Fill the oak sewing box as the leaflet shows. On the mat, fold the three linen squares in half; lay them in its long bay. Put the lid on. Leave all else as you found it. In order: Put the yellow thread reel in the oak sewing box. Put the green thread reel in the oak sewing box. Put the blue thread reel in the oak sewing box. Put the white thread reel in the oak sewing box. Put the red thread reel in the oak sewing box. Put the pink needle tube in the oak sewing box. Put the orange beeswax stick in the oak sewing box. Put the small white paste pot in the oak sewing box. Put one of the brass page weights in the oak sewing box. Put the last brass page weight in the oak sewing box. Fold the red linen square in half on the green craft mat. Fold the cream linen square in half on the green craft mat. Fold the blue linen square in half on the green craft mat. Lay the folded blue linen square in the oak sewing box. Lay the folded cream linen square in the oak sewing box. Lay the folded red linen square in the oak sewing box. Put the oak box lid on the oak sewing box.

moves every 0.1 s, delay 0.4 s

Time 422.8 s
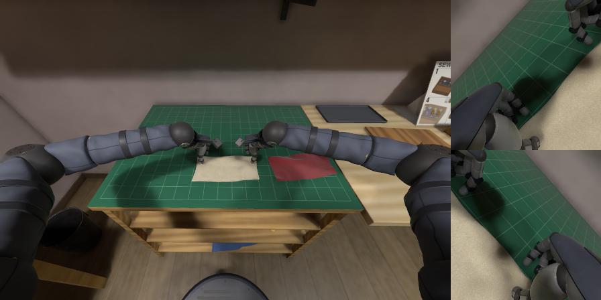C545 R525623364501600498473502596021t515522624i515573625m506544574r490540566l478539559e602565303 L478623364500600499475498403021t515478624i515427625m507457574r490460566l479461559e398567306 E500545

R501501498m500500497r500500497l500500498 L499501497t500492499i501509498m500500497
R501501498t500501500m500500497r500500497l501501498 L500500498t500497500i500503500m500500497r500500497l500500498
R502500497t500500501m500500497l500501498 L500500498499500500500t500501501i500500501m500500497l500500498
R501500497499500500500m500501498r500501498 L499500497t500502501i500499501m500500497r500500497
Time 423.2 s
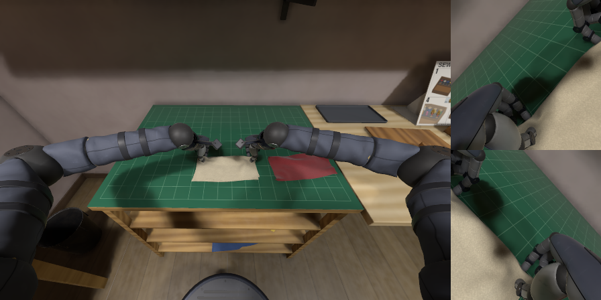C545 R525623363500600498473502596003t515533623i516560623m506543570r490540562l479539556e603566302 L477623362500600499475498403000t516463621i516440623m507457570r490460563l479461556e398567305 E500545

R501501497 L499500497t499503502i499498501l500499499
R501501497t500501500i500498500 L499500497t499503502i499497501m500499499r499499499
R501501497t500501500i500497500r499501499l500501499 L499501497t499504501i499497501m500500502r499500501l500500501
R501501497t500502499i500495499m500500499 L499501497t499505502i499494502m499500510r500500508l500501507
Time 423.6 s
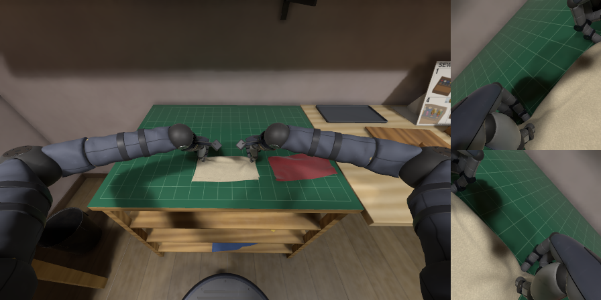C545 R525623362500600498473502596001t516536622i516560624m507544566r490540559l479540553e604566302 L477623361500600498475498403000t516460621i517444623m507457566r491460559l479460553e397567305 E500545

R501501497t500505499i501492498 L499501497t499507502i499496502m499500506r500501505l500501505
Rt500504499i501494498m500500498r500501499l500500499 Lt500500501i500498501m499500506r500500505l500501505
R500500499t500502500 L499502499t501494499i501503499m500500499r500499500l500499500
Rt500500501i500499500r500501499 Lt501494499i500503499m500500497r500499498l500499498
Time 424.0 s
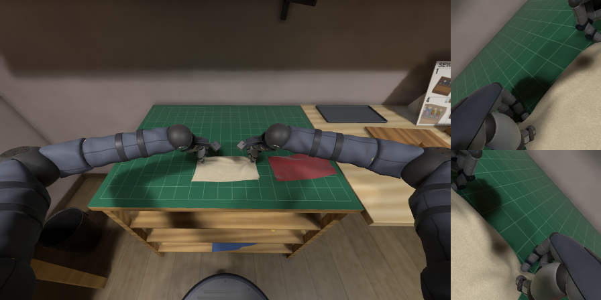C545 R526623361500600498473502596000t516538622i516560624m507544565r490542558l478541553e604566301 L477623360500600498475498403000t515463623i516441624m507456566r490460559l479460553e397567304 E500545

Rt500498501i500501501 Lt500498500i500502500m500500497
Rt500497501i500501501m500500502r500500501l501500501 Lt500501500i499500500
Rt499496501i499501501m500500503r500499502l501499502
Ri499502500m500499504r500499504l501499503 Li500499500m500500501r500500501l501500501
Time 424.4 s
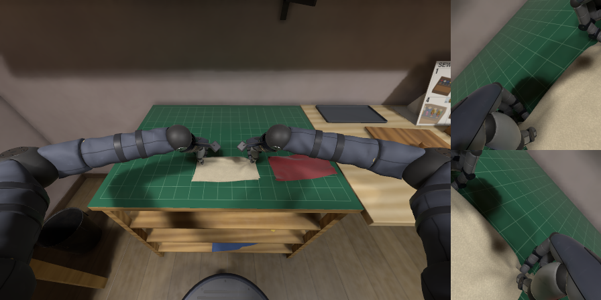C545 R526623360500600497473503596000t516540622i516556623m507544563r490543557l478541552e605566301 L476623359500600498475498403000t515463624i516439625m506457572r490460564l478461558e396567304 E500545

Rt499497501i499502501m500499504r500499504l500499503
Rm500500504l500499503 Lt500501501m500500502
Rt500497501i500502501m500500504r500499503 Lr500500501l500501501
Rl501500502 Lt500501501
Rr500499502l501500502 Lm500500501r500500501
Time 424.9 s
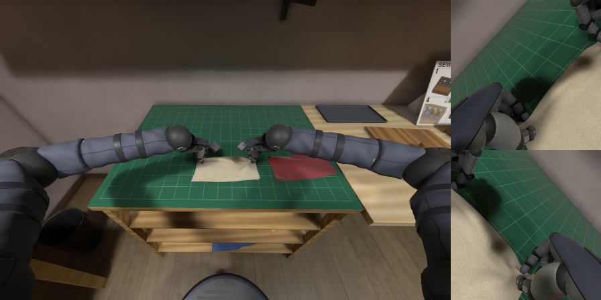C545 R526623360500600498473502596000t516538623i516557624m507544566r490542559l479540553e605566301 L476623359500600498475498403000t515462623i516440624m506457570r490459562l478460556e396567304 E500545

Rm500500502 Lt500502500l500500501
R500498500r500500501 Lm500500501r500500501
R500495500r500500501e498493502
R500493502t499497501i499502500l500500501e500493501 Li499499501
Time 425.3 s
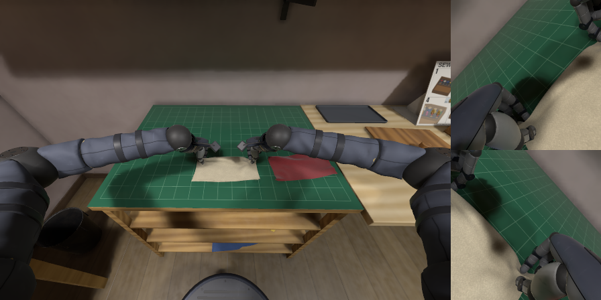C545 R526623360500600498473502596000t515537623i516557625m507543571r490541563l479540557e605566301 L476623359500600498475498403000t515462624i516439625m506457572r490459564l479461558e396567304 E500545

R500494503t499496501i499503500m499500501r500500501
R500495504t500491500i499508500r500500501l500500501
R500495504t500496500i499504500m500500501r500500501
R499494504t500492500i499509500
R498494504t500497500i500503500
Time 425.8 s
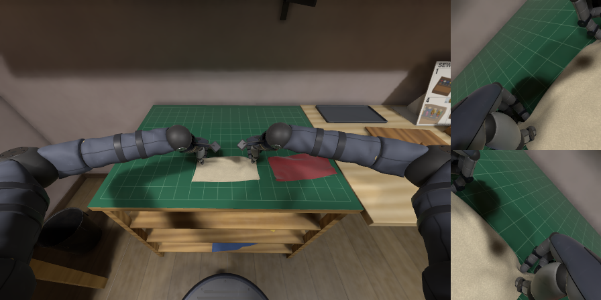C545 R526622360500600498473502596001t515535624i516559625m507543573r490540565l479539558e605564301 L476623359500600498475498403000t515463624i516440625m506457573r490459565l478461558e396567304 E500545

R498494505t500493500i500507500
R498495505t500497500i500502500
R498495504t500493500i500506500
R498495504
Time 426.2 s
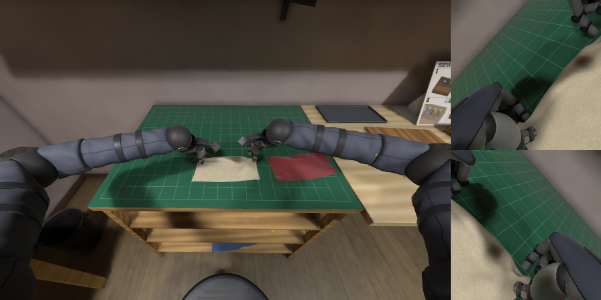C545 R526619361500600497473503596011t515528624i515565625m506544574r490540566l479539559e604563302 L476623359500600498475498403000t515464624i516440625m506457573r490459565l478461558e396567304 E500545

R499496503i500504500
hold
hold
hold
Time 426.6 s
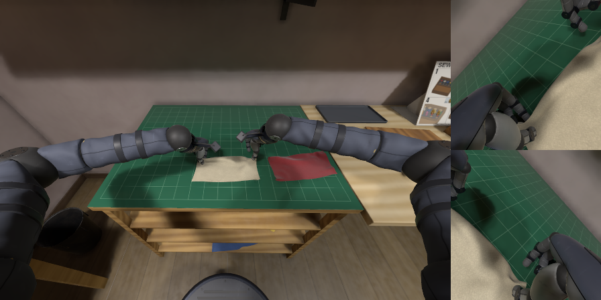C545 R525617363500600497473503596020t515522624i515571625m507544574r490540566l479539559e603562303 L476623359500600498475498403000t515464624i516440625m506457573r490459565l478461558e396567304 E500545

R501505497t500504500i500498500
R503510494501500500500t501508499i501494499m500500498r500500498l500500499
R505512492t500503500i500499500m499500500r500500501l500500501
R504511493t500506499i500495499m500500499r500500499l500500499
R502508496t500497501i500501501m500500501r500500501l501500501
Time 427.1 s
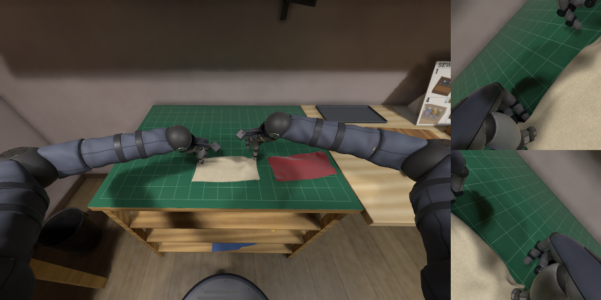C545 R525616364500600498473502596026t515518624i515575625m507544574r490540566l479539559e603562303 L476623359500600498475498403000t515464624i516440625m506457573r490459565l478461558e396567304 E500545

R501506499i500501501m500500501
R500505500
R500505500
R500504500
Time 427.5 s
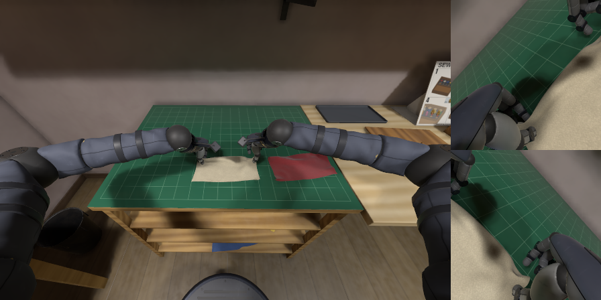C545 R526620361500600499473502596019t515524624i515572625m506543573r490540566l478539559e605564301 L476623359500600498475498403000t515464624i516440625m506457573r490459565l478461558e396567304 E500545

R500504501t500501500i500498500
hold
R500502501t500503499
Rt500507499i500494499m500500499r500500499l500500499
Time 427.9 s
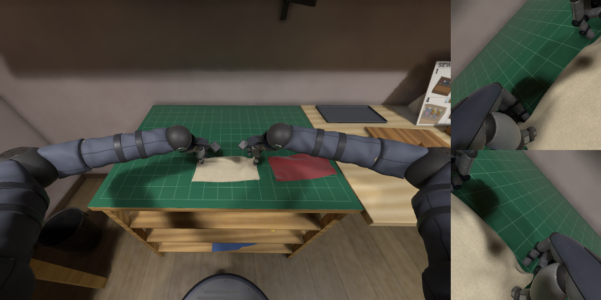C545 R527622361500600498473502596022t515521625i515573626m506543574r490540566l479539560e605565301 L476623359500600498475498403000t515464624i516440625m506457573r490459565l478461558e396567304 E500545

R499502502t500501500i500498500m500500501r500500501l500499500
Rt500504500i500494499m500500499r500500499l500500499
R500502501t501508498i501490498m500500497r500500497l500500498
R500502501t501514496i501486496r500500497l501500497
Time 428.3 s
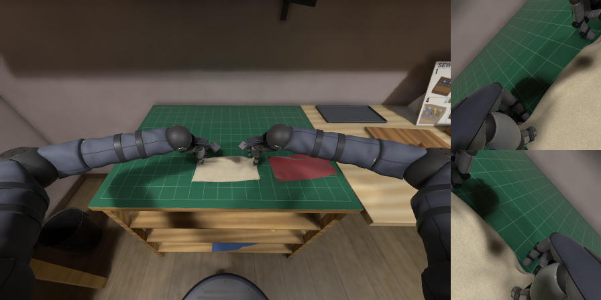C545 R527623361500600499473501596021t515521625i515572626m506543574r490540566l479539560e605566301 L476623359500600498475498403000t515464624i516440625m506457573r490459565l478461558e396567304 E500545

R499502502t501511498i501491498m500500497r500500497l501500497
R499501502t501511497i501490497m500500497r500500497
R499500502t500509498i501492498m500500497l500500498
Rm500500497r500500497l500500498
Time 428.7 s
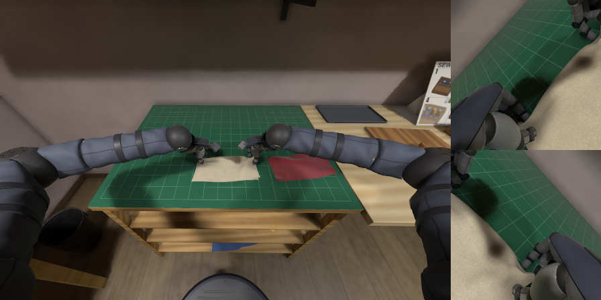C545 R526623362500600499473501596014t515526624i516566625m506543573r490540565l479539559e605566301 L476623359500600498475498403000t515464624i516440625m506457573r490459565l478461558e396567304 E500545

R499500502t500505499i500496499m500500497l500500498
Rt500503500i500497500m500500497r500501497l500501498
Ri500498500m500500497l500501498
Rm500501498r500501498
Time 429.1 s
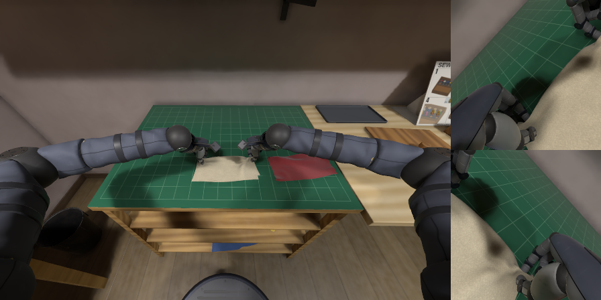C545 R526624362500600498473502596000t516538621i517554622m506543568r490540561l479539555e604566301 L476623359500600498475498403000t515464624i516440625m506457573r490459565l478461558e396567304 E500545

Rt500501500i500499500r500501498l500501499
R500501501t500499501i500501501r499502499
Rt500498501i500502501m500500501r499501501l500501501
Ri499503501m500500503r500500503l500500502
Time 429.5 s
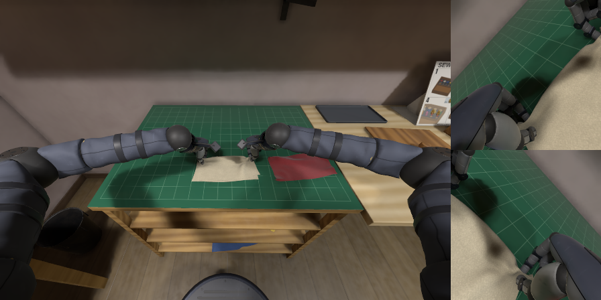C545 R526623362500600498473502596000t516538622i517554623m506543565r490541558l479540553e604566302 L476623359500600498475498403000t515464624i516440625m506457573r490459565l478461558e396567304 E500545

Rt499498501m500500504r500499503l501499503
Rt499497501i499502501m500500504r500499503l501499503
Rm500500504r500499503l501499503
Rt499499500i500499500m500500504r500499503 Lt500499500i500500499
Rt500505499i501493498m500500502 Lt500493498i501506498m500500499r500500499
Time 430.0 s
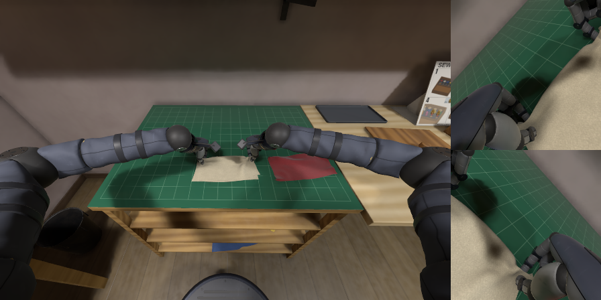C545 R526623363500600498473502596000t516538623i516556624m507544565r490542558l478541553e604566302 L476623359500600498475498403000t515464624i516440625m506457573r490459565l478461558e396567304 E500545

Rt501512496i502486495m500500498r500501499l500500499 Lt501486496i502513496m500500497r500500497l501500498
Rt502516494i503484493r500500497l500500498 Lt502482493i503517494
Rt502516494m500500497r500500497 Lm500500497r500500497l501499497
Rm500500497r500500497l501501498 Lm500500497r500500497
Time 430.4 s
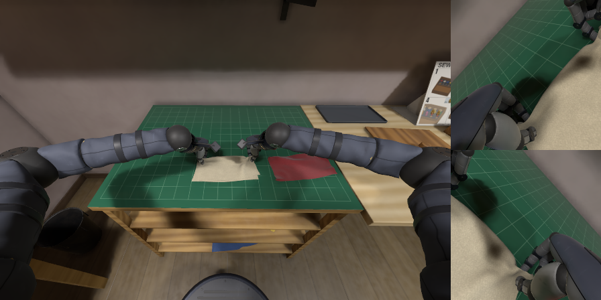C545 R526623363500600498473502596000t515537623i516558625m507544571r490540562l479540557e604566302 L476623359500600498475498403000t515463624i516440625m506457573r490459565l478461558e396567304 E500545

Rm500500497r500501497l501501498 Lm500500497l500500498
Ri503486494m500500497l500501498 Lm500500497r500500497l500500498
Rm500500497r500501498l500500498 Li502514494m500500497l500500498
Rl500501498 Lt501485494m500500497r500499497l500499498
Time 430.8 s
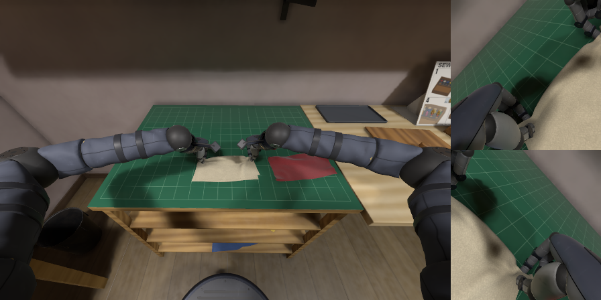C545 R526623363500600498473502596000t515538623i517553624m507544568r490541560l479540555e604566302 L476623359500600498475498403000t516458623i516444624m506457570r490459562l479461556e396567304 E500545

Rt501516494m500501498r500501498 Ll500499498
R500501500l500501499 Lm500499498
R500499500r499501499 L500499500r499499499l500499499
R500496500i500486494 L500496500l500499499
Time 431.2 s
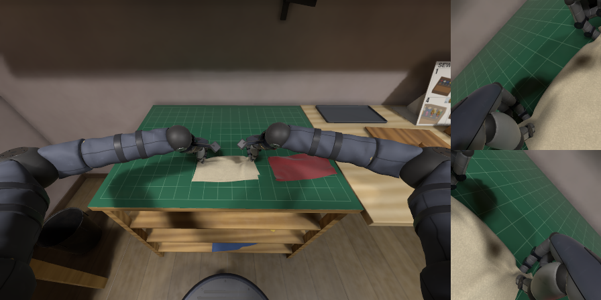C545 R526623363500600498473502596000t516539623i519553624m507544564r490541558l479541552e604566302 L476623359500600498475498403000t516458623i516444624m506456566r490459559l479460553e396567304 E500545

R500494501 L501493500r499499499
R500493500i499486494 L501492500r500499499
R500493500t503515494i499486494e500493501 L500493500
R500493500 L500493500
R500493500 L500493500
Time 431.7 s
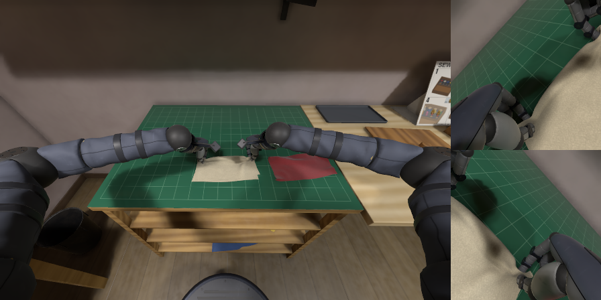C545 R526623362500600498473502596000t515540623i520553624m507545562r490543556l478542551e604565301 L476623359500600497475497403000t515458623i516444624m507455563r490458556l478458551e396567304 E500545

R500493500t504516494i501485493 L500493500
R500493500 L500493500
R500494499 L500494500
hold
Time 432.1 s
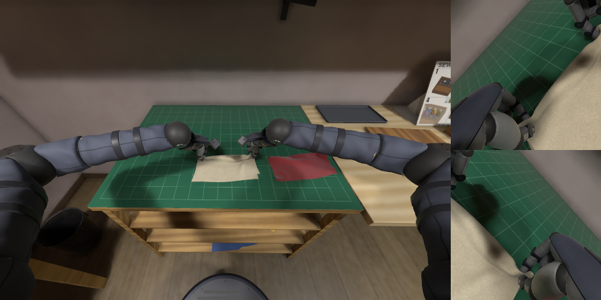C545 R526620363500600498473502596000t513540623i519553624m507545562r490543556l478542551e604563302 L476620359500600498475498403000t515458623i516444624m507455563r490457556l478458551e396566304 E500545

R500499500 L500499500
hold
hold
hold
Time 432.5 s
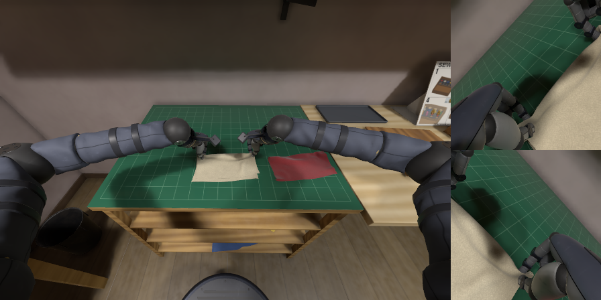C545 R526617363500600498473502596000t512540623i518553624m507545562r490543556l478542551e604562302 L476617359500600498475498403000t515458623i516444624m507455563r490457556l478458551e396565304 E500545

L500500500
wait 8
R500492497 L500492497
R500484493 L500485493
R500481492 L500481492
R500482492 L500481492e499488500
R500482492 L499481493
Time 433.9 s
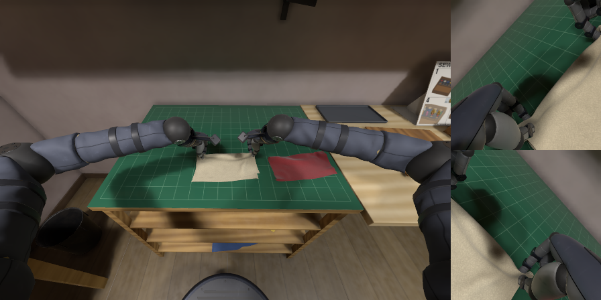C545 R526617363500600498473502596000t512540623i518553624m507545562r490543556l478542551e604562302 L476616359500600498475498403000t515458623i516444624m507455563r490457556l478458551e396564304 E500545

R500481492 L499482492
R500483492499500499500 L500482491
R500483493499499499500 L501483490499499501500
R500483493500498500500 L501483491500498501500
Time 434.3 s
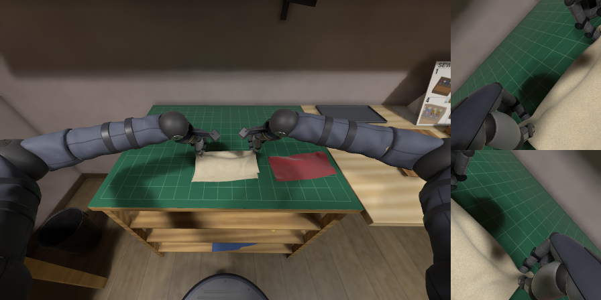C545 R526610360500600498473502596000t512540623i518553624m507545562r490543556l478542551e606559301 L477610356500600498475498403000t515458623i516444624m507455563r490457556l478458551e395561304 E500545

R501483493 L501484490500498500500
R501483493500499500500 L501483490
R501483493499498500500 L501483491500498500500
R502483498499497500500 L503483494499497500500
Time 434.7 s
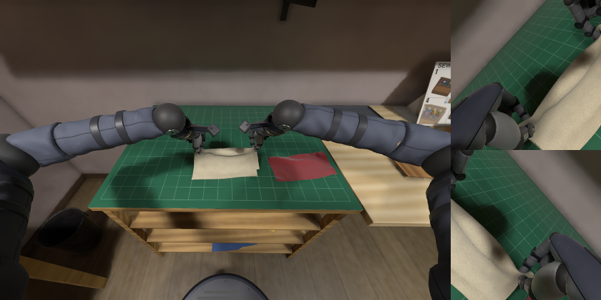C545 R526601356501600498472502596000t512540623i518553624m507545562r490543556l478542551e607555300 L476601352499600497476497403000t515458623i516444624m507455563r490457556l478458551e394557303 E500545

R505483504500496500500e503490497 L506483497499496500500e508488505
R506483508500496500500e503490497 L507483499500496500500e508487505
R506483508500496500500 L507483500500496500500
R505483507500495500500 L506483500500496500500
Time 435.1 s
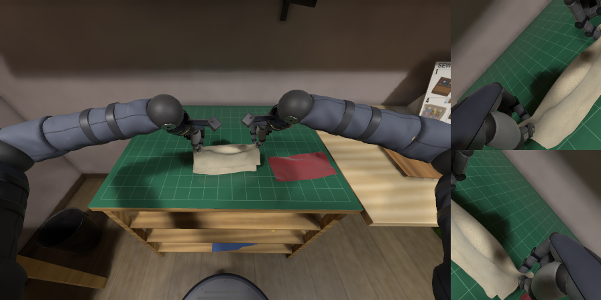C545 R527594353501600498470502595000t512540623i518553624m507545562r490543556l478542551e609552299 L477594348499600498479498402000t515458623i516444624m507455563r490457556l478458551e394553304 E500545

R505484507500495500500 L506483500500495500500
R505487507500495500500 L507487499500495500500
R505491507500495500500 L507491499500495501500
R505492507500495500500 L507493499500495501500
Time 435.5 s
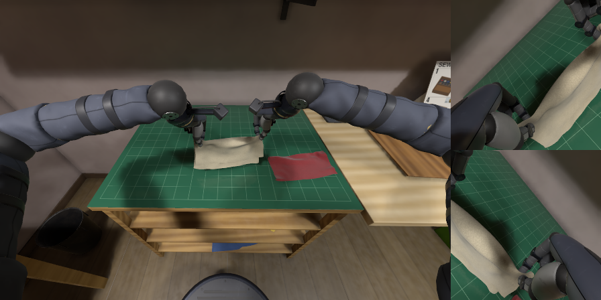C545 R529587356501600498465502594000t512540623i518553624m507545562r490543556l478542551e609548298 L479587348500600497484497401000t515458623i516444624m507455563r490457556l478458551e397549305 E500545

R504492507500495500500 L507493498500495500500
R504493507501495500500 L506492498500495500500
R504493507501495500500 L506492498500495500500
R504493507500495500500 L507493498500495500500
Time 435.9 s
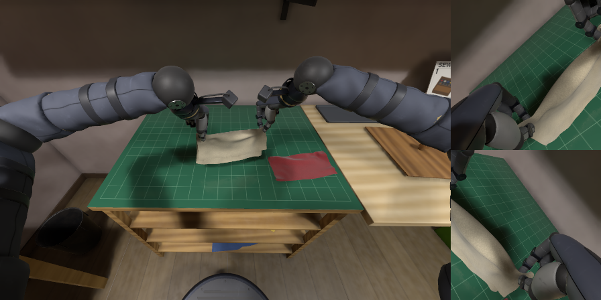C545 R531581359501600498457503590000t512540623i518553624m507545562r490543556l478542551e610547297 L483581347499600497492497400000t515458623i516444624m507455563r490457556l478458551e403545308 E500545

R504492507500495500500 L507493499500494500500
R503493507500495500500 L507493499500494500500
R503493507500495500500 L507493498500495500500
R502496504
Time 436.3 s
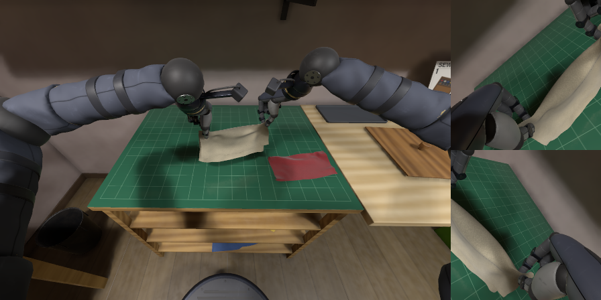C545 R533578362501600498450502587000t512540623i518553624m507545562r490543556l478542551e609547298 L485578347500600497500497400000t515458623i516444624m507455563r490457556l478458551e407542310 E500545

L501498500
hold
hold
hold
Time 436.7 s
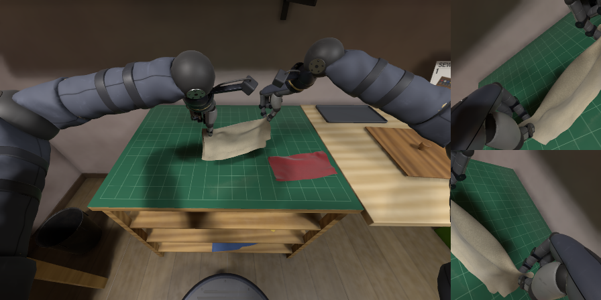C545 R534575365501600498444502583000t512540623i518553624m507545562r490543556l478542551e609546298 L488575346500600497508497400000t515458623i516444624m507455563r490457556l478458551e411540312 E500545

hold
hold
hold
hold
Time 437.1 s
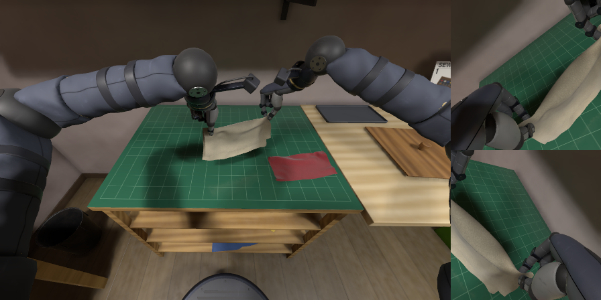C545 R534575365501600498444502583000t512540623i518553624m507545562r490543556l478542551e609546298 L488575346500600497508497400000t515458623i516444624m507455563r490457556l478458551e411540312 E500545

hold
hold
hold
R500499500500499500500
